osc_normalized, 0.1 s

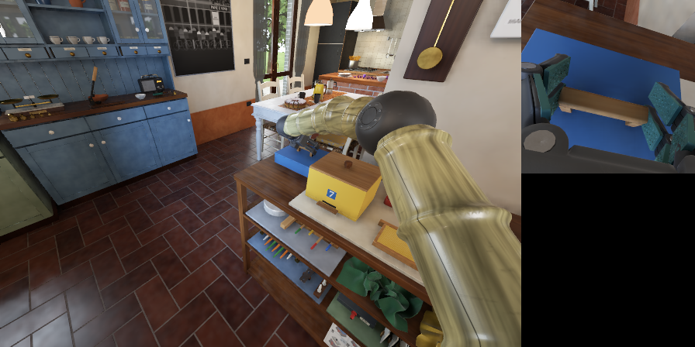R 1052 124 106, 68 -33 -65, -43 -90 0, 90. Base. Camera 135 31 540, 78 29 -55, 35 -94 0

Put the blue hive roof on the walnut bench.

[-0.004, -0.003, -0.034, 0.000, 0.000, 0.000, -0.32, 0.000, 0.000, 0.000]
